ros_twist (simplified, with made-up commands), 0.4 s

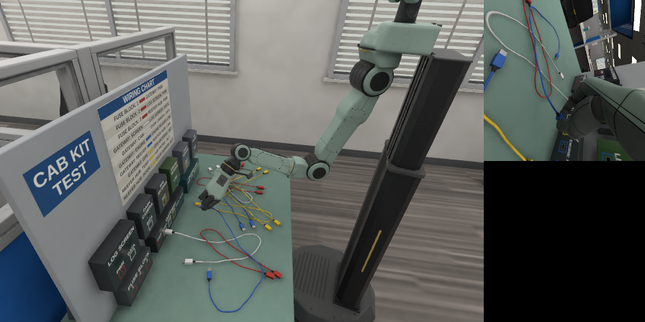R 576 371 90, 56 12 -82, -20 98 0, 0, tips 19 43 148, 21 71 151, 8 54 75, -14 51 68. Base. Camera 146 1074 816, 31 -79 -53, -92 -39 4

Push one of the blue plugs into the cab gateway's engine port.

twist: {linear: {x: 0.139, y: 0.000, z: -0.071}, angular: {x: 0.00, y: -0.01, z: 0.12}}
gripper: {position: 0.000}
thumb: {thumb_x: 0.000, thumb_y: 0.000, thumb_z: 0.000}
index: {index_x: 0.000, index_y: 0.000, index_z: 0.000}
middle: {middle_x: 0.000, middle_y: 0.000, middle_z: 0.000}
ring: {ring_x: 0.000, ring_y: 0.000, ring_z: 0.000}
cmd_vel: {linear: {x: 0.000, y: 0.000}, angular: {z: 0.000}}
